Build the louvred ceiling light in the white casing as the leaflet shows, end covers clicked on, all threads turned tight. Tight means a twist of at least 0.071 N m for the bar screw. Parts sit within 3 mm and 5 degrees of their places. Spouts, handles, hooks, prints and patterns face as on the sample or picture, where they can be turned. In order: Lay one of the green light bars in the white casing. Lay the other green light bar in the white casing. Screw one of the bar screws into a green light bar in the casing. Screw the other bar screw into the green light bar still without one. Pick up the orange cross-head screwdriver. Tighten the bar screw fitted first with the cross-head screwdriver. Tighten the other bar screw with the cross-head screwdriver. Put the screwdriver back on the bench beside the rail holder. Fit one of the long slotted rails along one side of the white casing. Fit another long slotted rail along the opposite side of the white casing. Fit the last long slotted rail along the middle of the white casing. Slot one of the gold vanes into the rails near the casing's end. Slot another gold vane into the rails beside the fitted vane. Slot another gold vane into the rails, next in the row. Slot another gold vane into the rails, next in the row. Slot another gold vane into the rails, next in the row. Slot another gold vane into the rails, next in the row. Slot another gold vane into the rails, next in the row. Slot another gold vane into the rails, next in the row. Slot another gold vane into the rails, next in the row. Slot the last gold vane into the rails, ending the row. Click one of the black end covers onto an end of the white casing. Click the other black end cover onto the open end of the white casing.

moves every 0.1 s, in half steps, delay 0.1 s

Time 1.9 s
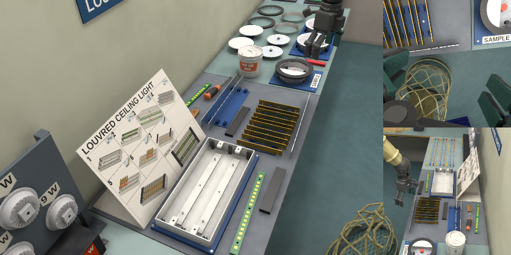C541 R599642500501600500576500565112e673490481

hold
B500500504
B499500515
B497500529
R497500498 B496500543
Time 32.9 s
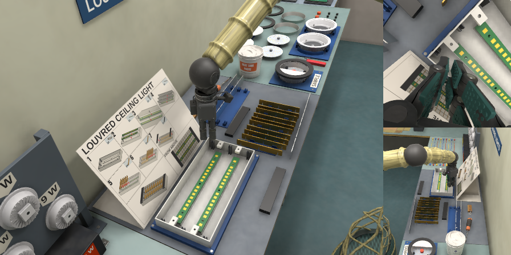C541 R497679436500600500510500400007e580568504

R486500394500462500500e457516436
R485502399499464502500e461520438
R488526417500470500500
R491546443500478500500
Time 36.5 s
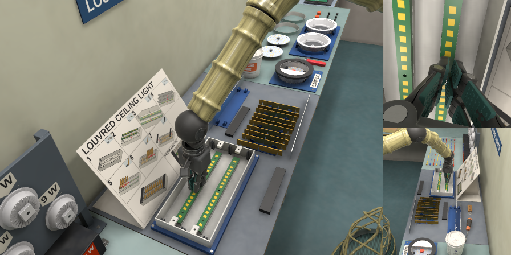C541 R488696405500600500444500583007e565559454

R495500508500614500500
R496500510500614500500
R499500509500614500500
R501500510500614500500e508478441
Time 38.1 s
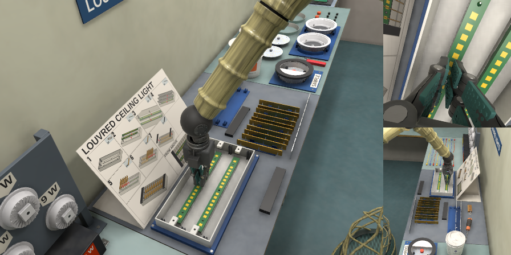C541 R492696410500600500591500458007e569548433

hold
hold
hold
R500500500500500500510
hold
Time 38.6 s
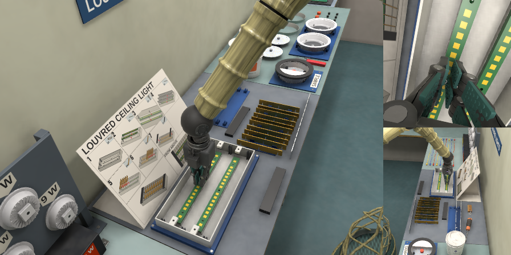C541 R492696410500600500590500456007e569548434

hold
hold
R500500500500488500500e498504522
R497498501500458500500e494512555
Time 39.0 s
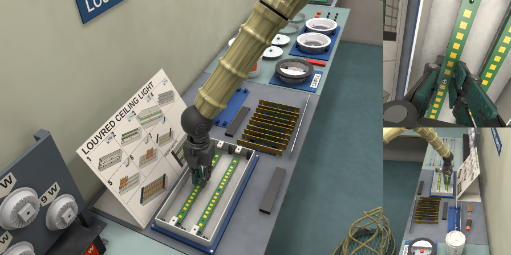C541 R492696410500600500591500459017e569548436

R492496502500428500500
R487498502500406500500e490524565
R489500495500392500500e489532566
R489500495500390500500e491534563
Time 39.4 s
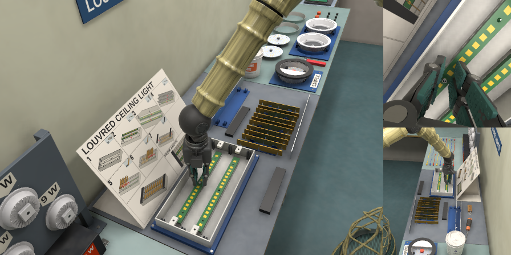C541 R490695409500600500597500524017e567553450

R489500495500390500500e493536557
R490500494500390500500e493536552
R492500490500392500500e494530536
R495500490500400500500
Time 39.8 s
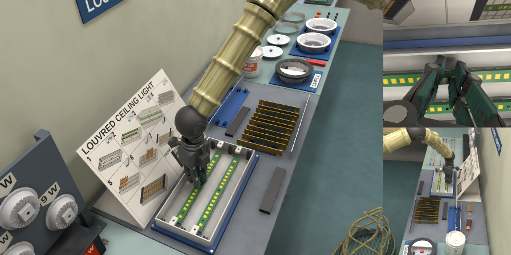C541 R488695409500600500556500583017e565560460

R497500489500404500500
R500500488500400500500
R503500488500394500500e498532537
R505500489500390500500e498534537
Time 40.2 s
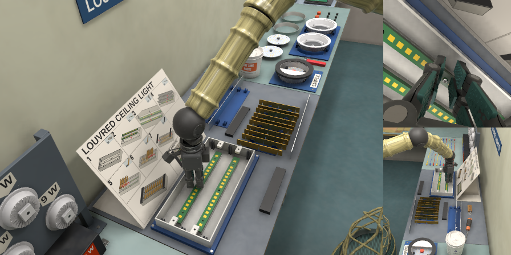C541 R487695406500600500474500597017e565567466

R506500490500390500500e499532535
R508500486499390502500e500528531
R509500489499388502500e499528528
R510500495502388501500e501528529
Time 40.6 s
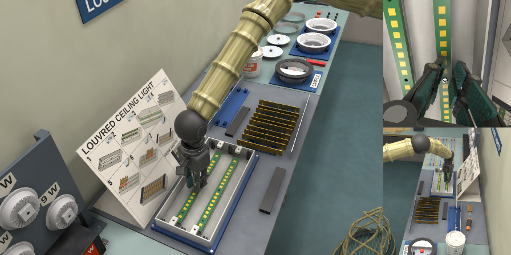C541 R489695403500600499411500545017e565573473

R512500500502390501500e503526533
R514500500500392500500e505526534
R513500501500394500500e504524528
R511500505500394500500e505520526
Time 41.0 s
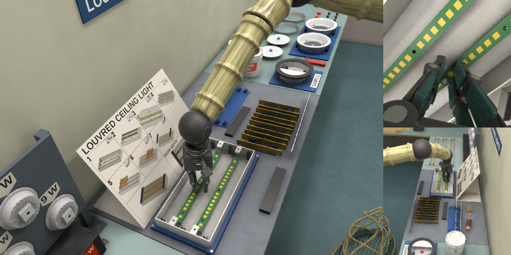C541 R491695403500600500406500465017e565579480

R510500506500394500500e505522526
R509500508500394500500e505524526
R508502510502394501500e506520525
R503500511500396500500e505520522
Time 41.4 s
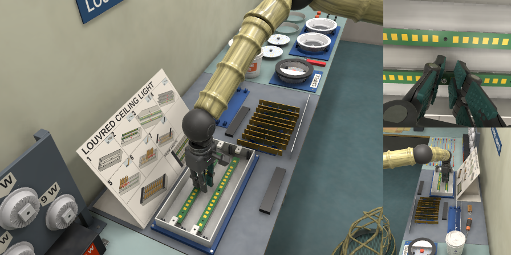C541 R493696405500600499451500413017e567583486

R503498511501398498500e507520523
R500500512500404500500e505520519
R498500511500414500500e504518517
R499500506502434501500e503514511
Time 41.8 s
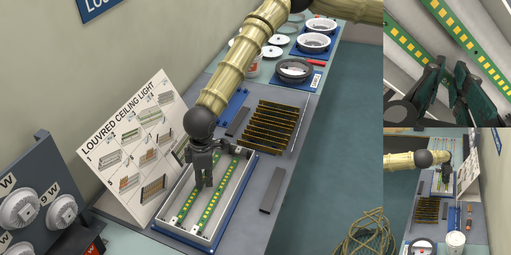C541 R493696408500600499523499403017e568588490

R499500502502466501500
R501502498500492500500
R500500500
hold
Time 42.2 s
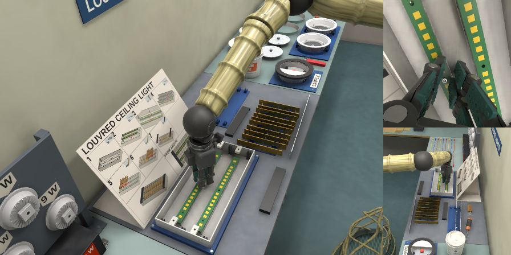C541 R493696408500600500544500410017e568588490

hold
R501502498
R503502499500500500483
hold
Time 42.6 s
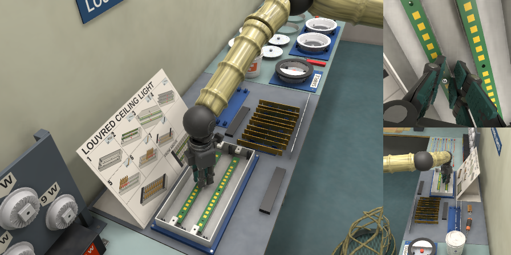C541 R493696408500600500544500410008e568588490

R500500500
hold
R501500498500512500500
R501500494500540500500
